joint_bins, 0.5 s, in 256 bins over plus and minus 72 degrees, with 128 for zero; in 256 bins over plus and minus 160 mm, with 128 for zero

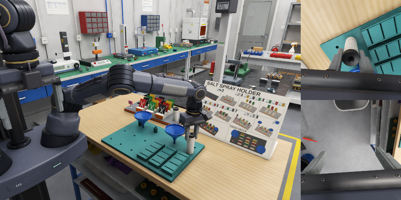R joints -44 19 -3 80 -14 94 42, 376 -30 381, 0 0 -100, 0 100 0, 110. L joints 2 63 -77 60 50 76 92, 520 523 100, 0 0 -100, -49 -87 0, 33. Torso joints 578. Base. Camera 869 -176 601, -60 70 -39, 76 65 0

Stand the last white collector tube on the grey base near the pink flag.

128 128 128 128 128 128 128 255 123 111 119 125 118 144 127 0 129 128 128 128
